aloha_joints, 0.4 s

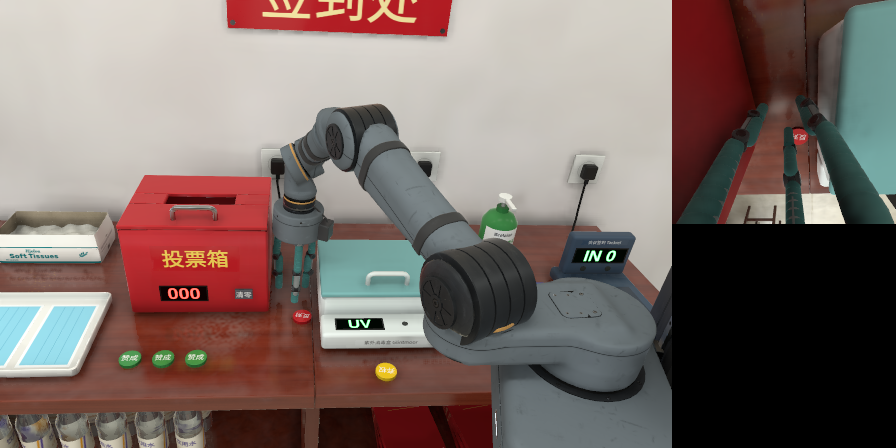R joints -18 67 66 63 -12 58 150, 538 -311 36, 5 1 -100, -60 -80 -4, 51. Torso joints 770. Camera 276 561 736, 17 -84 -51, -97 -23 5
[-0.307, 1.164, 1.154, 1.105, -0.210, 1.007, 2.624, 0.40, 0.770]

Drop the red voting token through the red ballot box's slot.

[-0.342, 1.187, 1.122, 1.184, -0.221, 0.964, 2.391, 0.40, 0.770]
